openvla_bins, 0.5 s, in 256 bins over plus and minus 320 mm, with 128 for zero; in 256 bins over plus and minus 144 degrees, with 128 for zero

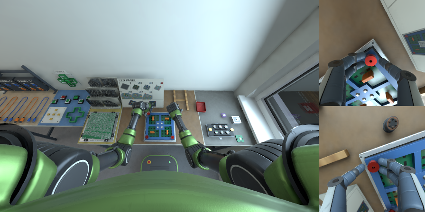R 118 70 1010, 1 50 87, -26 84 -48, 30, tips 0 -24 145, 12 23 147, -12 23 147. L -103 68 1011, 0 50 87, 67 -64 37, 31, tips 0 25 145, 12 -23 146, -12 -23 147. Base. Head 0 60. Camera 1815, 0 -50 -87

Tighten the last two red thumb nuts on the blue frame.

127 129 128 128 122 118 38 128 129 128 128 125 128 128 125 128 128 128 128 128 122 118 38 128 126 128 128 130 128 128 131 128 128 128 128 128 128
